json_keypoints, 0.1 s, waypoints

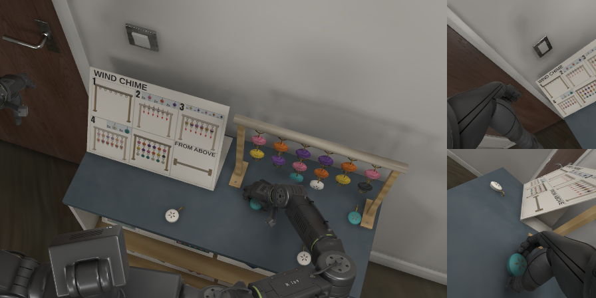R 493 -263 775, 0 0 -100, 50 86 0, 45, tips 13 11 105, 20 68 105, 6 68 105, -9 34 55, -18 33 50. L 478 308 1237, 0 0 -100, -100 0 0, 81, tips 13 10 103, 18 -89 104, 3 -90 105, -11 -90 102, -24 -88 86. Base. Camera -169 -264 2455, 44 7 -90, 15 -99 0
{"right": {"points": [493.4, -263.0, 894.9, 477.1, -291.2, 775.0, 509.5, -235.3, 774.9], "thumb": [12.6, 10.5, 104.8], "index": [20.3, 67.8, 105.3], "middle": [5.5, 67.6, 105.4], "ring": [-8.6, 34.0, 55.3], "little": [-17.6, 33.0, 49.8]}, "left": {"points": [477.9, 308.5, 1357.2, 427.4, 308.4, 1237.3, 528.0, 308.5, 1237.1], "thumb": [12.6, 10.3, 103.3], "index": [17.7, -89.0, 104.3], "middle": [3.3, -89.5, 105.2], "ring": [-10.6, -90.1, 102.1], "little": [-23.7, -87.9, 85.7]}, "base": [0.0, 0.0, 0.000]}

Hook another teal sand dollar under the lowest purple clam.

{"right": {"points": [492.2, -263.4, 892.4, 480.9, -283.9, 772.3, 505.0, -242.3, 772.6], "thumb": [12.6, 20.3, 104.7], "index": [20.2, 58.7, 105.3], "middle": [5.5, 58.5, 105.3], "ring": [-8.7, 34.2, 55.3], "little": [-18.1, 33.1, 49.2]}, "left": {"points": [477.6, 308.7, 1357.2, 427.2, 308.6, 1237.3, 527.8, 308.7, 1237.1]}, "base": [-0.1, 0.0, 0.000]}
